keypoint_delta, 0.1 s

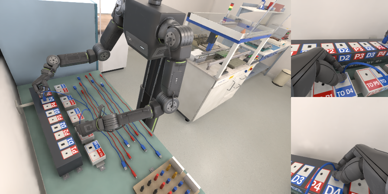R -449 620 632, 41 70 -59, -80 -4 -60, 0, tips 14 29 104, 14 45 105, 5 37 54, -8 34 49, -18 33 44. L -216 669 499, -47 68 57, 76 -1 64, 0, tips 13 -31 104, 14 -47 105, 6 -37 55, -8 -33 49, -18 -34 44. Base. Camera 743, 12 64 76, 98 -18 0

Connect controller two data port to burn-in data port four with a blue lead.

R501511499504500504497500498t499508498i501493498m500500499r500501499l500501499 L499510501503502500503502500t500491497i501507498m500500499r500499499l500500500 B500500500
